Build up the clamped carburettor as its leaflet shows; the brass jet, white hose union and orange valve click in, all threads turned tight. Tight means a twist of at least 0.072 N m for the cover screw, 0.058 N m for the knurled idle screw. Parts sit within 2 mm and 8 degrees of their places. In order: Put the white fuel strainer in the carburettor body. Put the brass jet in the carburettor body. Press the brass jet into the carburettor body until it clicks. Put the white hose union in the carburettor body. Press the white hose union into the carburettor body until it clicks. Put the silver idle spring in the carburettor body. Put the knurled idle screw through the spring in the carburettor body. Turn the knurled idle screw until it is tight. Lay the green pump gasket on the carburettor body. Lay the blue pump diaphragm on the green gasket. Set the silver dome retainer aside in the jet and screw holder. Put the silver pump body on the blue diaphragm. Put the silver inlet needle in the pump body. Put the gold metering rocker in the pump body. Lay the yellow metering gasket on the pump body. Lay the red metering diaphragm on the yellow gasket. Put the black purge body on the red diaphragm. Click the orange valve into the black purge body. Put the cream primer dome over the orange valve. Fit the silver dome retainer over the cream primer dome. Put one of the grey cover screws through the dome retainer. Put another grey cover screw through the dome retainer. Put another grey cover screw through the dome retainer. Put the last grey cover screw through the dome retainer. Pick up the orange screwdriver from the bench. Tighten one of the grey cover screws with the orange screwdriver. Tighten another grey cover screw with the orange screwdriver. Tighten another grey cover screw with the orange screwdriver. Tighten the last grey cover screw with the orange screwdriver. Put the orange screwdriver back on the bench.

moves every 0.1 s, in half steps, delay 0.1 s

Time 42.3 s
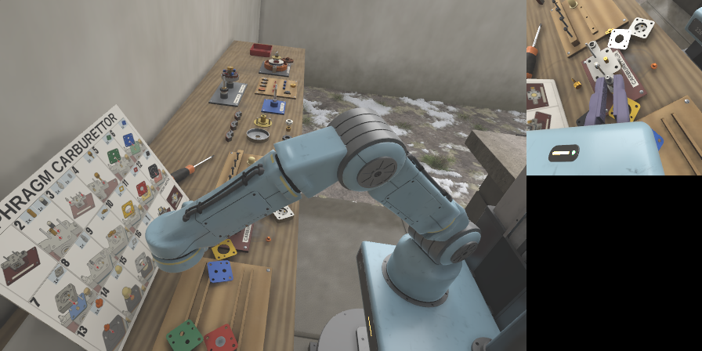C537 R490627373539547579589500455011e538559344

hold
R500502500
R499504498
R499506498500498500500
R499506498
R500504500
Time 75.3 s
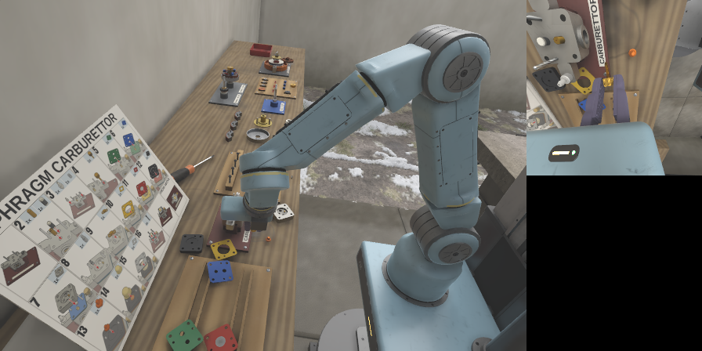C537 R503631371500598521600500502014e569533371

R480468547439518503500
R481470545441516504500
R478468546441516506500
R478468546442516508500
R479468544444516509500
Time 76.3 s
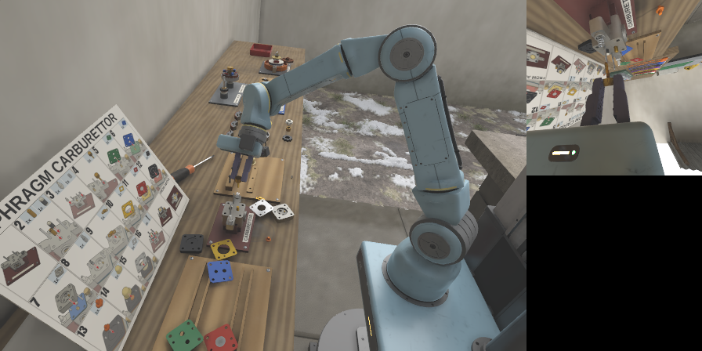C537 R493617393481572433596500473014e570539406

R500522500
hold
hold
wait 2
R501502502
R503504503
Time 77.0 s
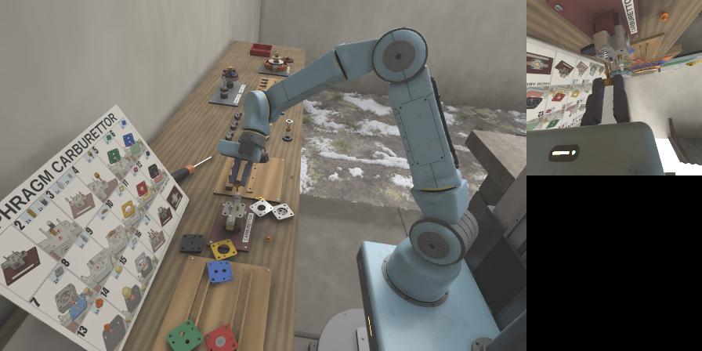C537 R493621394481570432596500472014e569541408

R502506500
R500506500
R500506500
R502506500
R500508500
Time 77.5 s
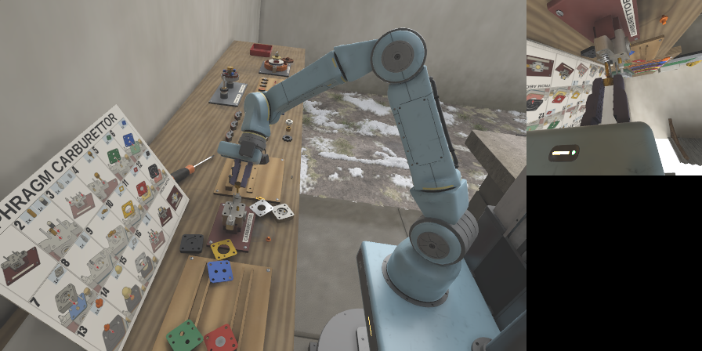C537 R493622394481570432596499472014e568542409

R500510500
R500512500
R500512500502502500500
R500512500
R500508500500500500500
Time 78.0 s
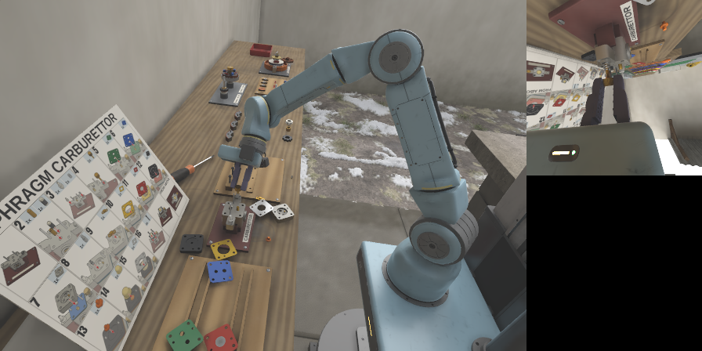C537 R493625394480571432596500472014e568542409

hold
hold
R500500500
hold
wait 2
R500500500500500500510
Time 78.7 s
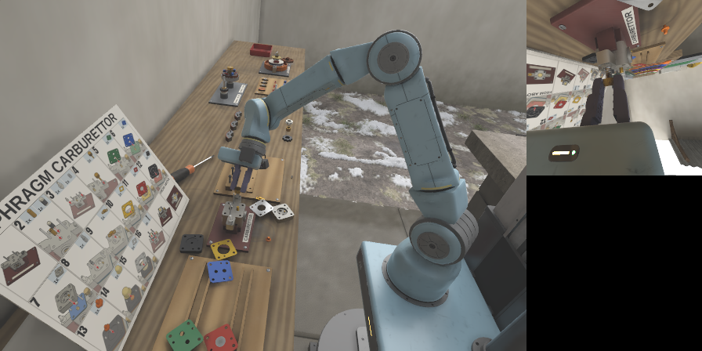C537 R493626394480571432596500472014e567543410

R500500500500500500507
hold
hold
hold
R502498500
hold
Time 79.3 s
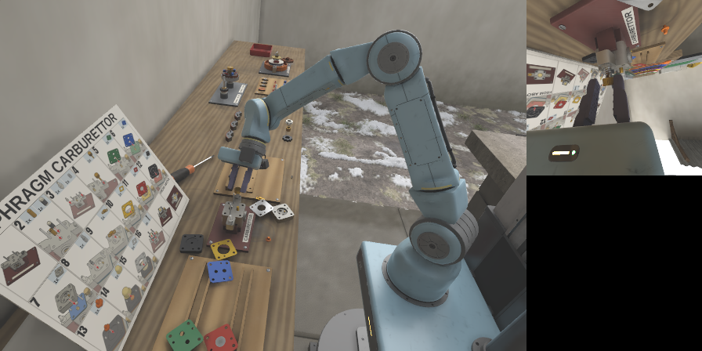C537 R493626394480571432596500472022e567543410

hold
hold
R503488511
R507478520502500499500
R508480518509496498500
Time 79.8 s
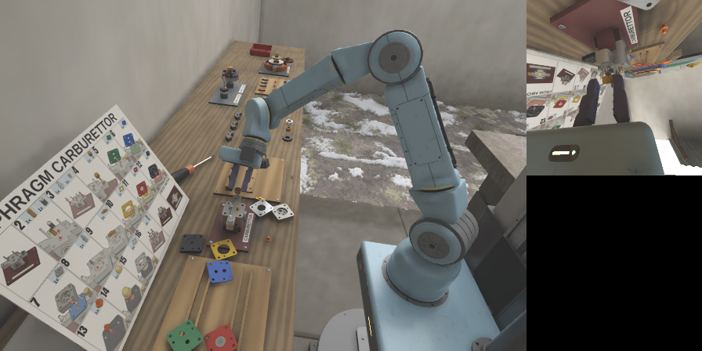C537 R493626395481571432596500472022e568542410

R504488509517492496500
R502492500531486493500
R501494494539482491500
R500496492544480490500
R499496496543480492500
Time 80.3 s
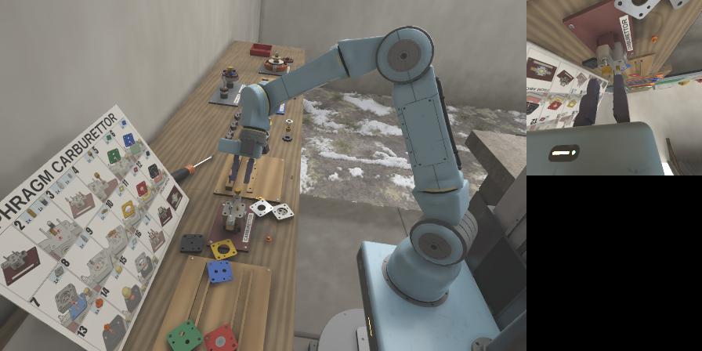C537 R495622397490584447598500481022e569539403

R500496494545480495500
R500496494546480497500
R498496493546480499500
R497500495541482500500
R499506496529486501500
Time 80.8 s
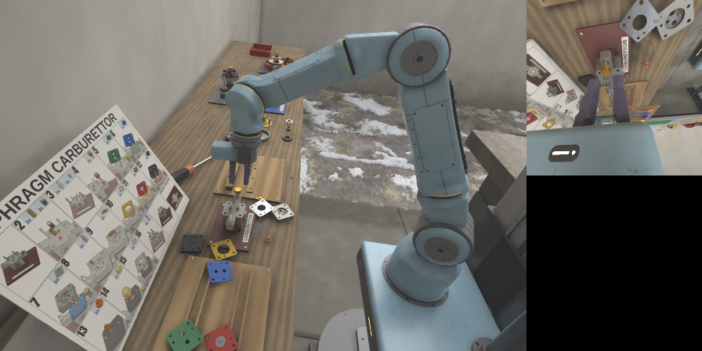C537 R494620396500599486600500500022e568536390

R500512498516492502500
hold
R500504500
hold
hold
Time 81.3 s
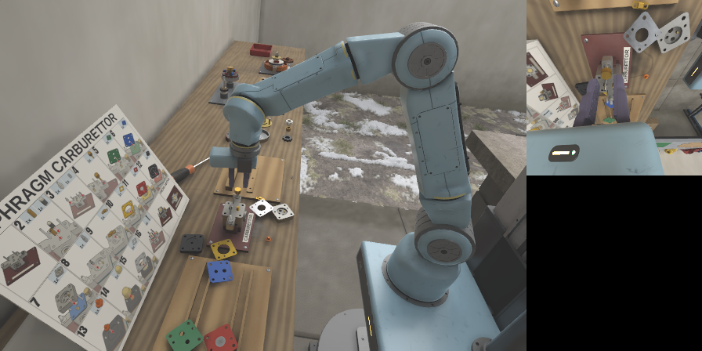C537 R494622395500600500600500507022e567535386

R498512500
R498524500
R498524500
R498512500500502500487
R496504499500508500500
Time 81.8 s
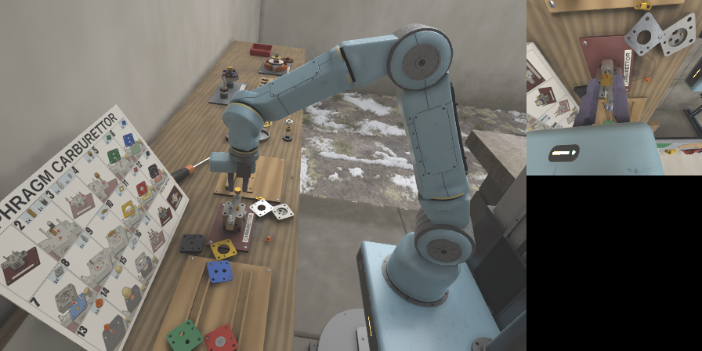C537 R494626395500600500600500506022e566536387

R495500497500522500500
R497500495500556500500
R498500493500590500500
R496500493500604498500
R496500493500606498500
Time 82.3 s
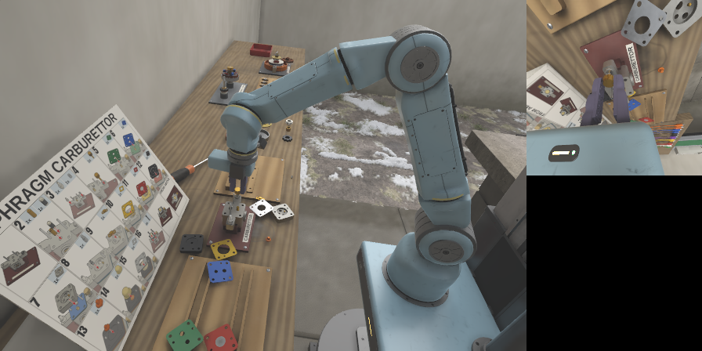C537 R493626394500600500594500467014e564536384

R495500495500606500500
R493500496500608500500
R493500496498608500500
R492500498500612500500
R492500500500612500500
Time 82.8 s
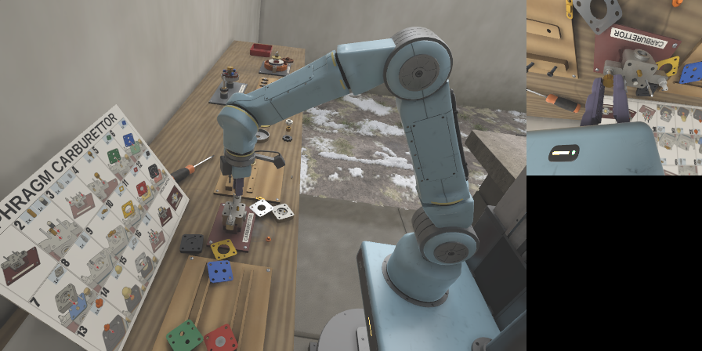C537 R491626393500600500523500403015e562537378

R492500500498614500500e487506470
R493500502498614500500
R493500502500612500500
R495500505500612500500
R495500505498614500500
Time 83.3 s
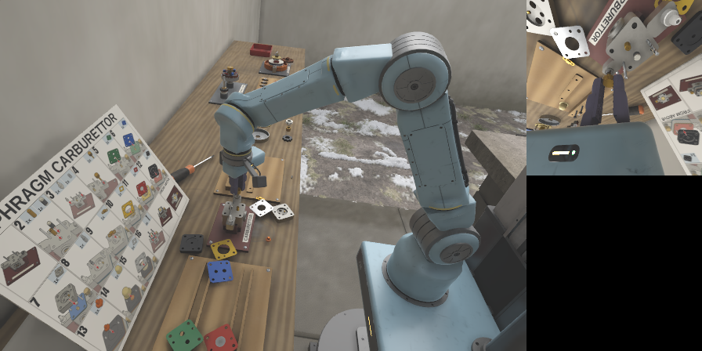C537 R490626394500600500427500432015e559538371

R497500505498612500500
R499500506500614500500
R499500506500614500500
R501500504498612500500
R501502504498610500500
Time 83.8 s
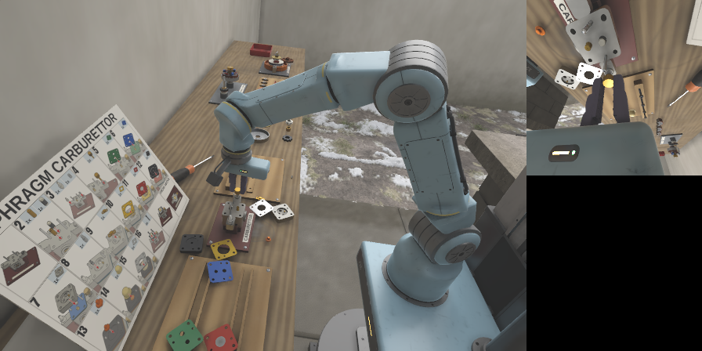C537 R489626396500600501405500532015e556540364

R503502503500612500500
R503502503500612500500
R504502501498612500500
R504502499500612500500e483522452
R504502499500612500500
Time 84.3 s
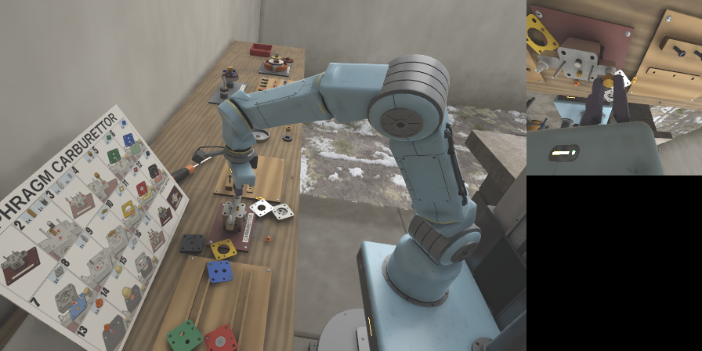C537 R491626397500600501470499595015e553543354

R503502497500612502500
R503502497500612502500
R501502496500578500500
R499502498500534500500
hold
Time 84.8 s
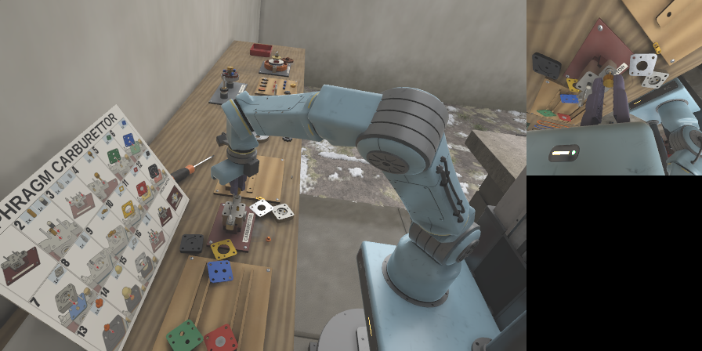C537 R493626396500600501568499573014e549550342

hold
R501486502500498500510
R505472505500490498508
R502472507500452500500
R494492507500410500500
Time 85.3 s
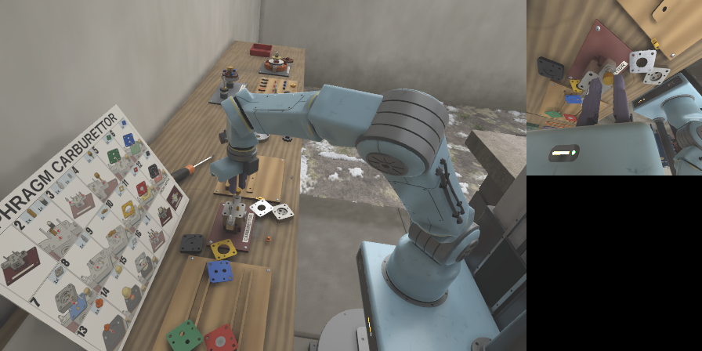C537 R493624397501600501569498572023e550550342

R490500506500390500500
R491500504500386500500
R489500501500386500500
R488500497500388500500
R489498493500386500500
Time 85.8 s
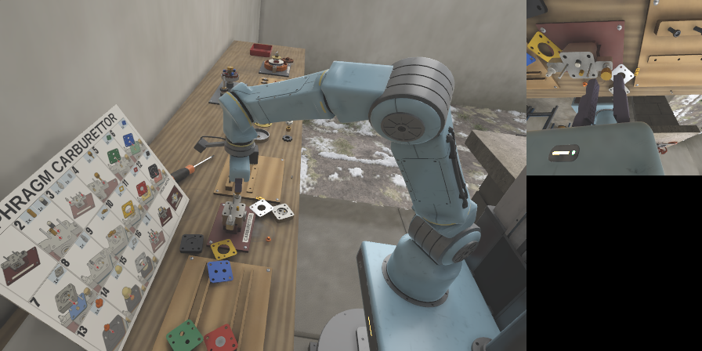C537 R491623398500600502480498598023e554543354

R491500494499384498500
R494500492499384498500
R496500491500386500500
R499498489500386500500
R500500490500386500500
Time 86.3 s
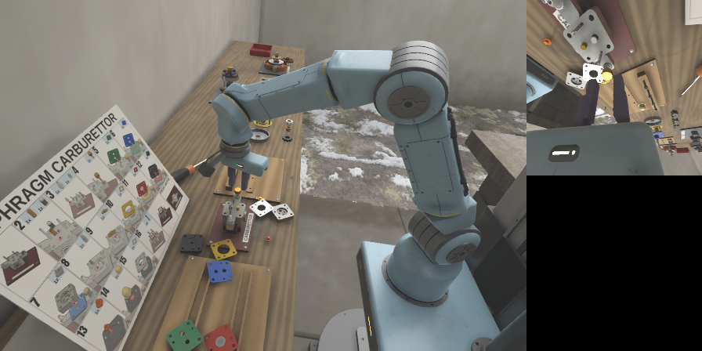C537 R489622396500600501404500529023e557539364

R500500490500388500500
R505500489500388500500
R507502489499386498500
R508500494499386498500
R509500496500388500500
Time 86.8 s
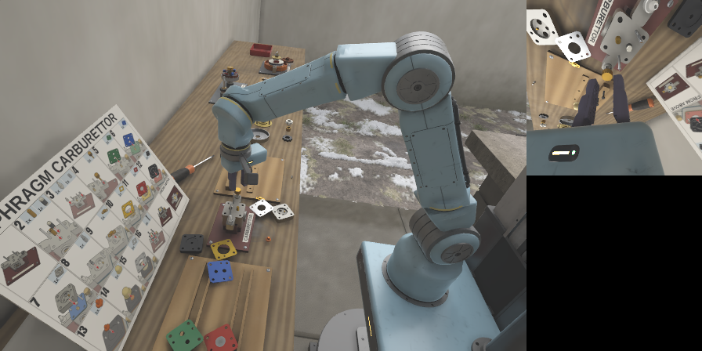C537 R489623393501600501429501430023e561537371

R511500497500390500500
R511500499500392500500
R510500500500392500500
R510500502500392500500
R509500504498392500500
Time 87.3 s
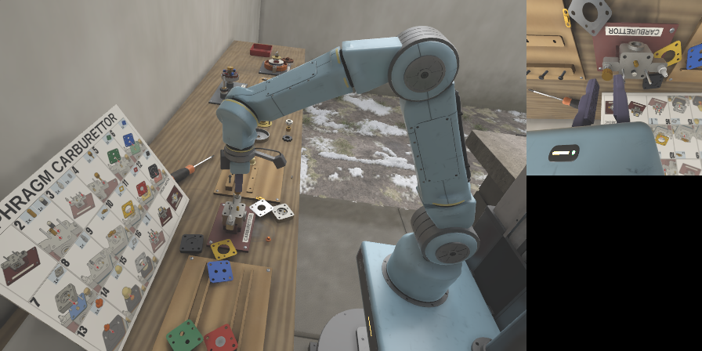C537 R492623392501600501524501403023e564536377

R507510504498424500500
R503522503500468500500
R500524500
R500516500500500500486
R498506501500506500500
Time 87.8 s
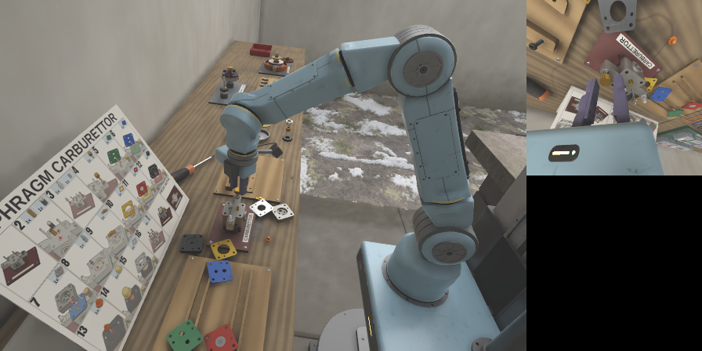C537 R493626393501600501571500429023e564536381

R495502505500516500500
R496500501500548500500
R495500497500582500500
R495500497500602500500
R492500498500608500500
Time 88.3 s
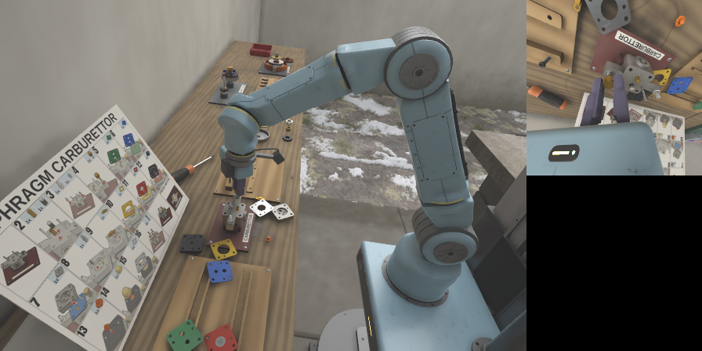C537 R492627394501600501543500410014e563537379

R494500500500608500500
R493500502502612500500
R493500504502612500500e485506468
R495500505500612500500
R494500507500614500500
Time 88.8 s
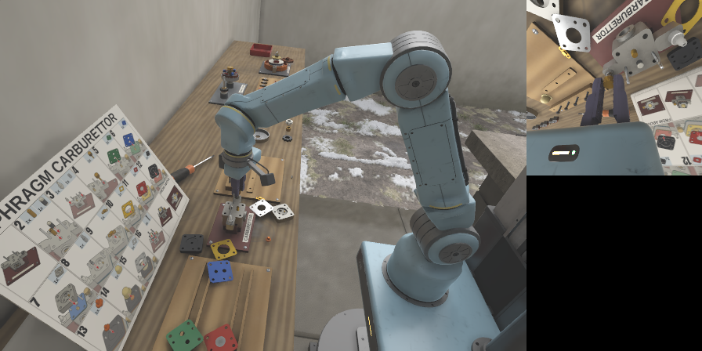C537 R490627393500600501444501417014e560538372

R496500507500612500500
R498500510502614500500
R500500510502612500500
R501500511500614500500
R504500509500612500500
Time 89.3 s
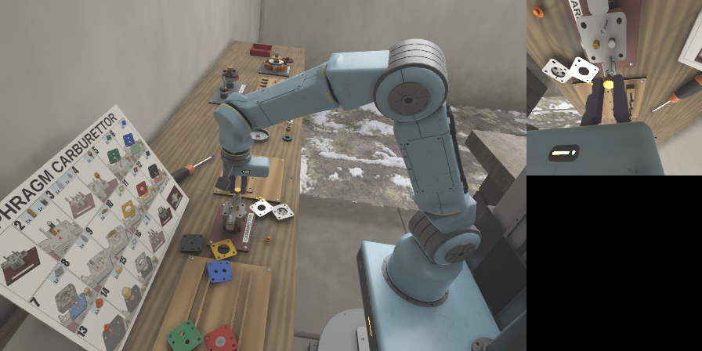C537 R489627395500600501400500509014e557540364

R506500510500614500500
R506500508500614500500
R509500506502612500500
R509500504502614499500
R510502502500614498500e481526450
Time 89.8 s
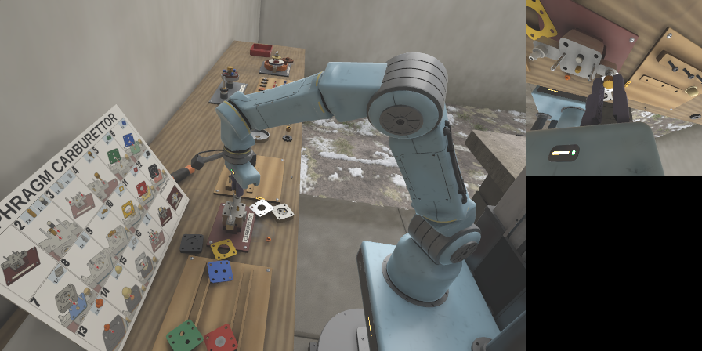C537 R490627397500600501459499591014e554543355

R510502500500614500500e480530448
R509502498500612500500
R509502498500614500500
R507502498502588500500
R505500497502542499500
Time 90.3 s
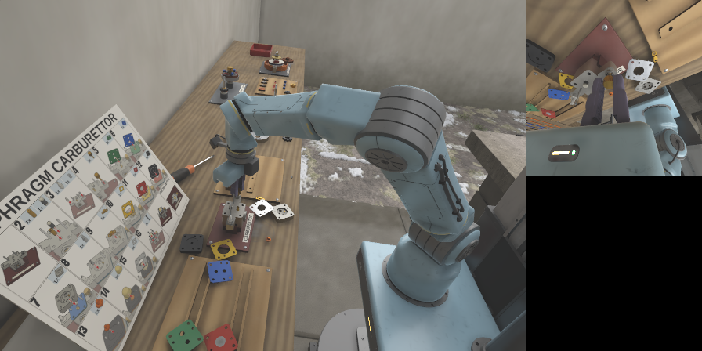C537 R492627397501600501560499580014e548551342

R502500499
hold
hold
R504484501498498500510
R505470503498490500508
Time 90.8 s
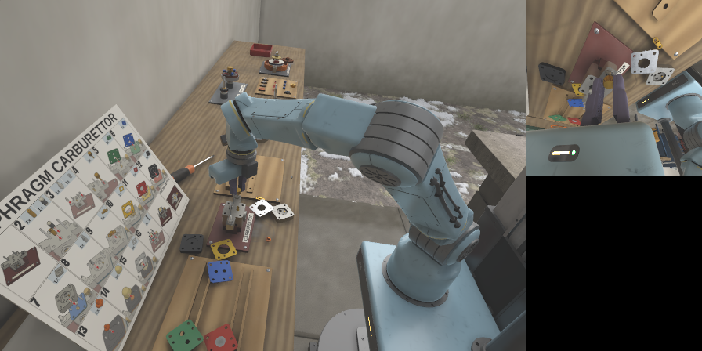C537 R493627396501600502574498567014e547553339

R503470505500450500500
R494492507500408498500
R490500506500388498500
R489500503500384500500
R490498500498384500500
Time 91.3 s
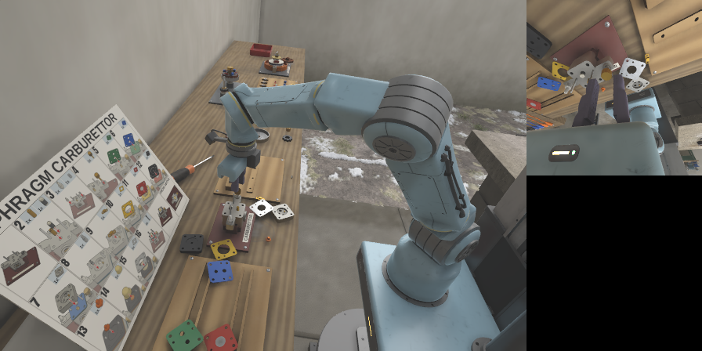C537 R492623398501600502526498596023e552546347

R490500498498384500500
R491500496500384500500
R491500494500382500500
R492500492498382500500
R494500490498384500500
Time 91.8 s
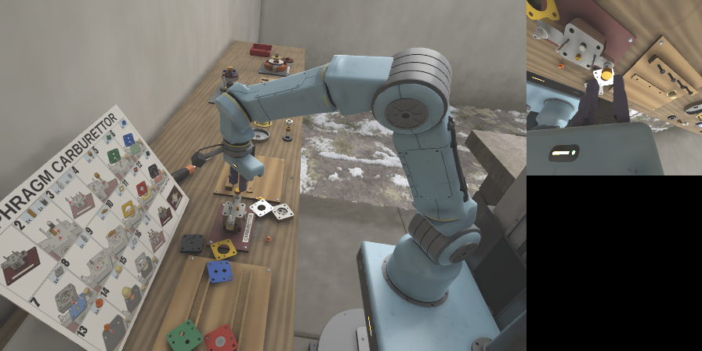C537 R489622397500600502426499568023e556541359

R497498489500384500500
R501500488500384500500
R503500488500386498500
R504500491500384498500
R506500491500386500500
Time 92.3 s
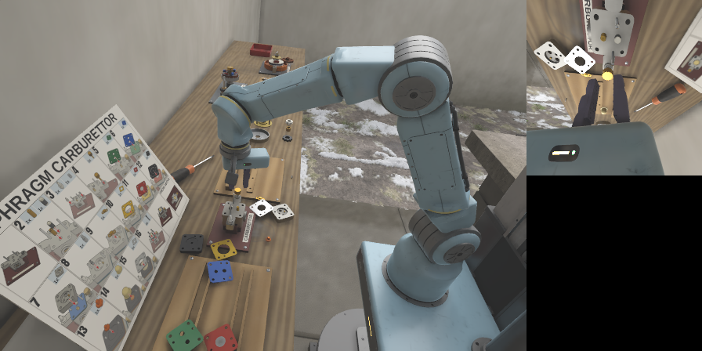C537 R489622394500600501406501466023e559538368

R508500492498388500500
R510500494498388500500
R509500496500390500500
R511500499500392500500
R510500500500388500500
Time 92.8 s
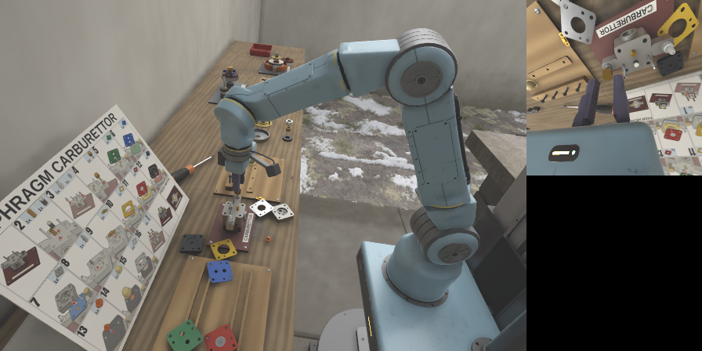C537 R491623392501600500473501404023e563536374

R509500504500390498500
R509500504500394498500
R507508504498416500500
R503520503498460500500
R502524500500490500500
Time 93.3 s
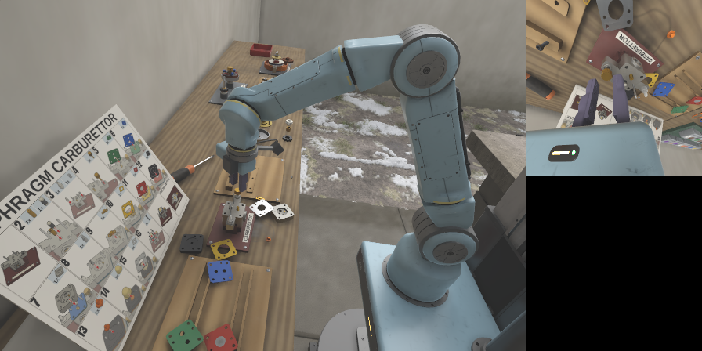C537 R493623393501600501567500425023e565535380

R500518500
R500508502500506500486
R495502503500514500500
R493500502500540502500
R495500497500578500500
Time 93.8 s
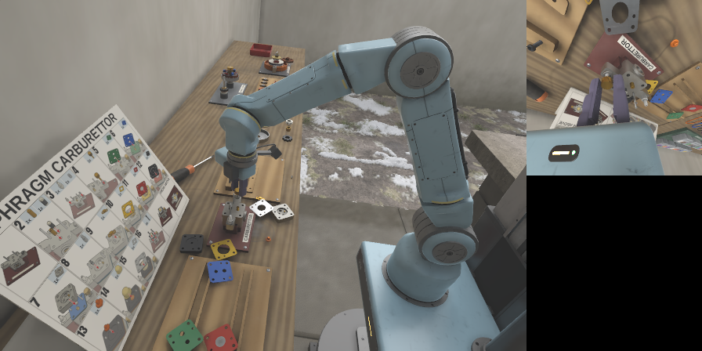C537 R493627394501600501571500429016e563536380

R493500496500602500500
R492500498502610500500
R492500500502608500500
R491500502502610500500
R493500502502612500500e487506468
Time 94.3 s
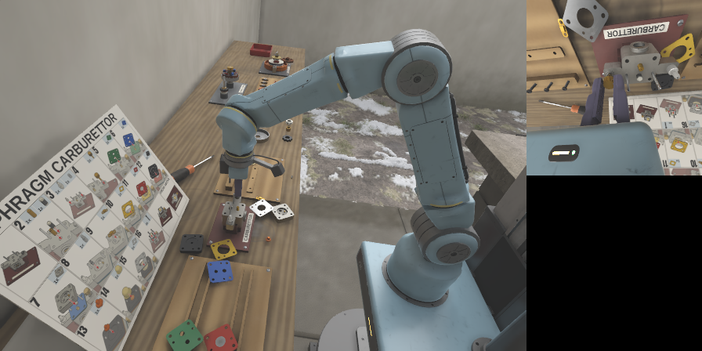C537 R491627393501600501490501400014e561537375

R493500504501612502500
R494500507502614500500
R496500509500614500500
R498500510500616500500
R500500510502614500500
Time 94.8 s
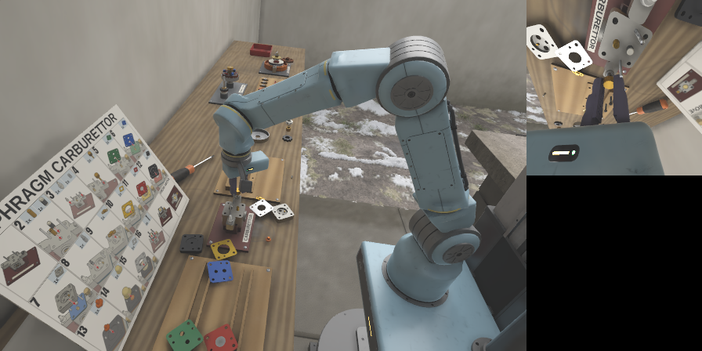C537 R490627394501600501408501461014e558539367

R501500511502616500500
R503500511500616500500
R506500510500616500500
R506500508502616500500e484516457
R508500508502618500500e483518452
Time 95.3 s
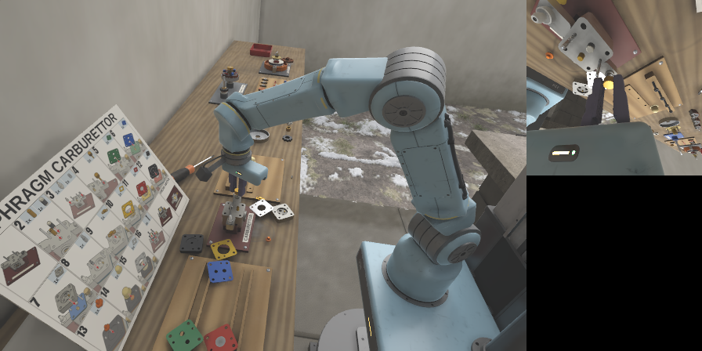C537 R490627396500600501421500561014e555542359

R509500506502616500500e483520452
R511500505500616500500
R510500500500616500500
R511500499500616500500
R509502498500616498500
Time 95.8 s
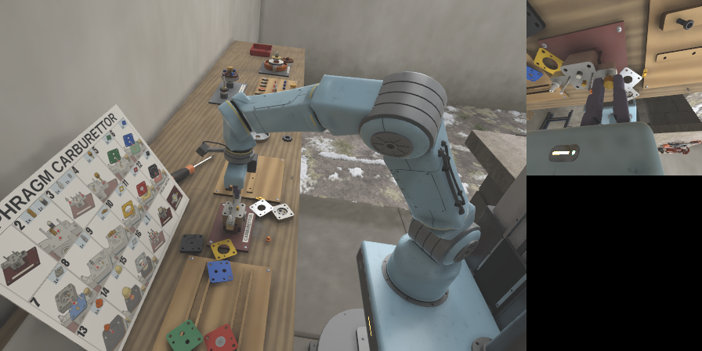C537 R491627397500600501518499598014e550548347

R509500496500600498500
R505500497502558500500
hold
hold
R506482501499498498510
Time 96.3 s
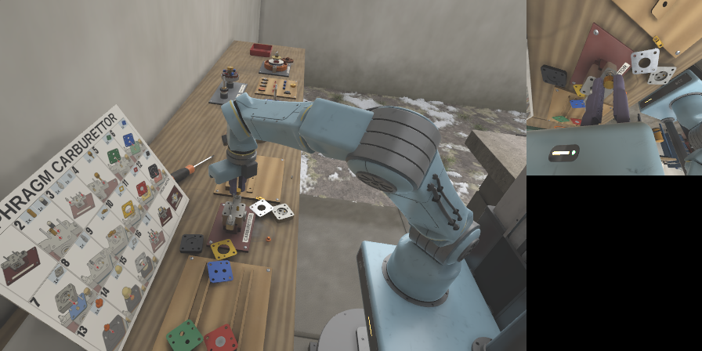C537 R493627396500600502577498564014e546555337

R507468504499492498508
R503468505500454500500
R494492507500412500500
R490500506500394500500
R491500504498392500500
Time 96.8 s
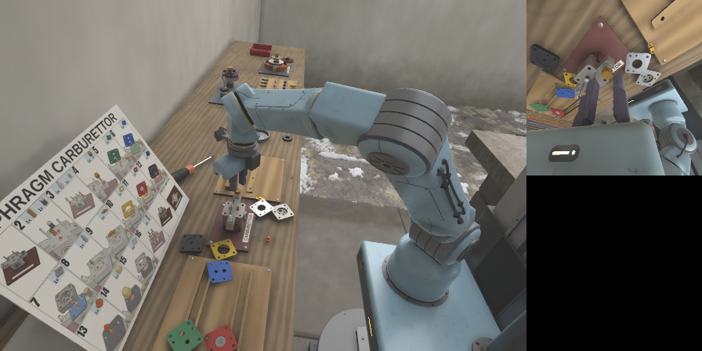C537 R493623397501600502551498586022e550549343

R492500500498390500500
R490500500500392500500
R491498496500390500500
R491500496500390498500
R493500494500390500500
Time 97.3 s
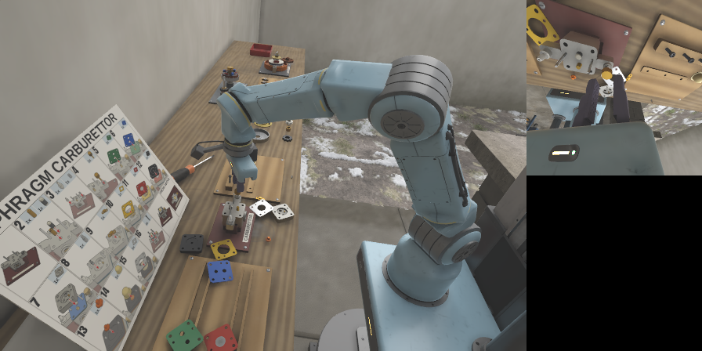C537 R490623398500600502462499592022e554542355

R494500490498392500500
R496500491498392500500
R496500491500390500500
R500498490500390500500
R503500488500390498500
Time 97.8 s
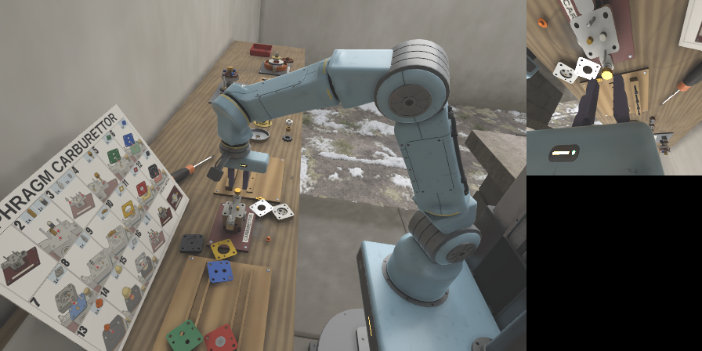C537 R489623395500600501400500505022e557539364

R504500491500390498500
R506500491500392500500
R508500494498392500500
R510500494498392500500
R509500496500392500500
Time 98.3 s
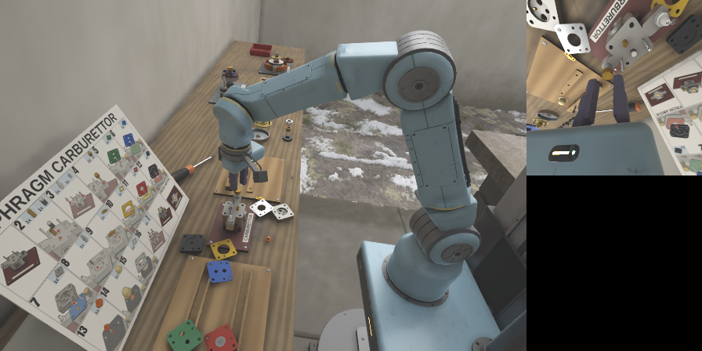C537 R490622393501600501445501416022e561537371

R511500499500392500500
R510500500500392500500
R512500503500390500500
R509500504500392498500
R507502506499400498500
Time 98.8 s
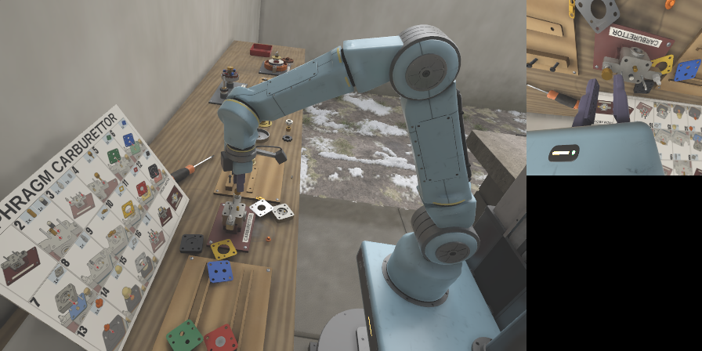C537 R493623393501600501543501410022e564535377

R505512505498434500500
R503524503
R500524498500496500500
R498516500500500500486
R497506503500508500500
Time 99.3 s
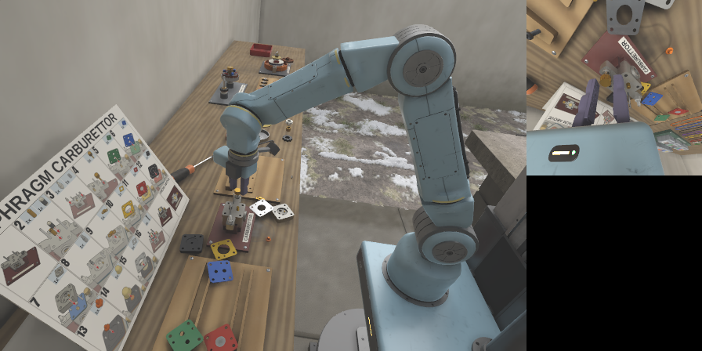C537 R494626393501600501581499441022e564536381

R495502505500522500500
R496500499500554500500
R495500495500588500500
R493500496500604500500
R493500496502608500500
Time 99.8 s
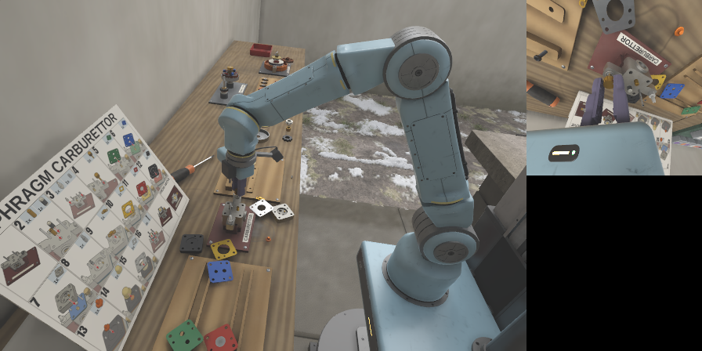C537 R492627394501600501552500415014e562536379

R492500498502610500500e489506468
R492500500502612500500e487506468
R493500502502614500500e487508470
R493500504500612500500
R494500507500614500500
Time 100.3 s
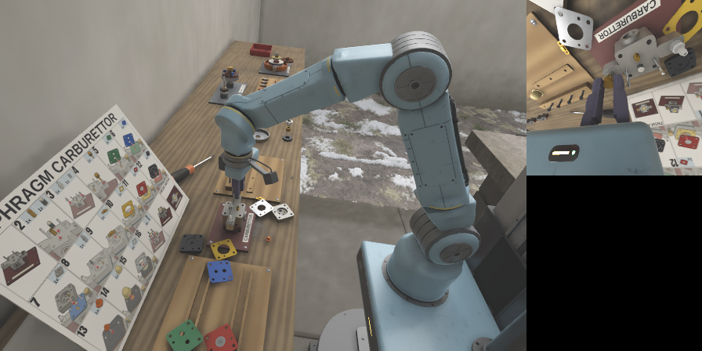C537 R491627393501600501454501411014e560538371

R496500509502614500500
R498500510502614500500
R500500510502616500500
R501500511502616500500
R503500511502620500500
